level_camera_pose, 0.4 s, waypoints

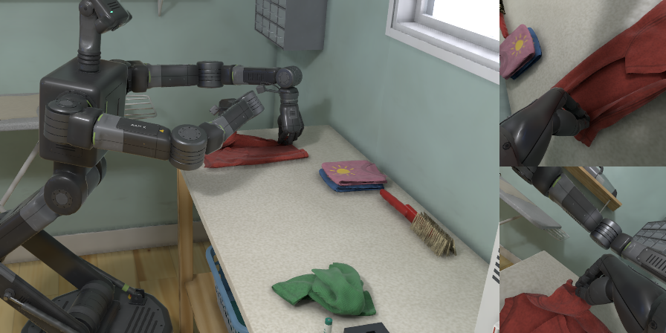R -65 688 1898, -18 89 43, -34 -46 82, 0, tips 14 38 125, 20 51 126, 4 50 126, -13 47 122, -28 49 109. L 133 751 1940, -17 88 44, -32 -47 82, 0, tips 13 -42 125, 20 -49 125, 4 -52 126, -13 -47 122, -28 -49 109. Base. Camera 1638, 1 40 92, 100 -3 0
R484672724482589543466454582000t500500500i500500500m500500500r500500500l500500500 L533688735483588544468453582000t500500500i500500500m500500500r500500500l500500500 B500500500

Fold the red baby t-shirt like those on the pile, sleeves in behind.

R481673731489592538474461588000t503520493i499488496m500495497 Lt503480493i500509497m501505498r500499499
